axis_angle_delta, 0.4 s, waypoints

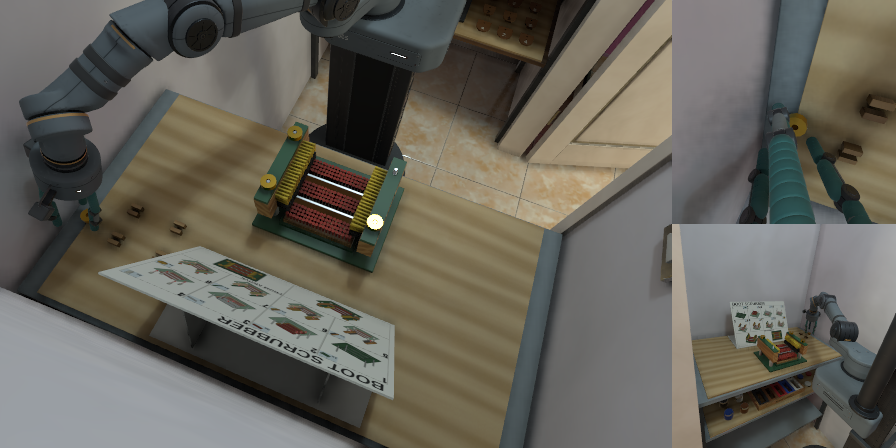R 721 -368 40, 21 -27 -94, -77 55 -33, 59. Base. Camera 887 208 838, -40 -11 -91, -37 93 5

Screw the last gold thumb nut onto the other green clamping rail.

position: -0.3 0.2 -0.6; rotation: -0.36 -0.92 0.16 0.2
base: 0.0 0.0 0.0
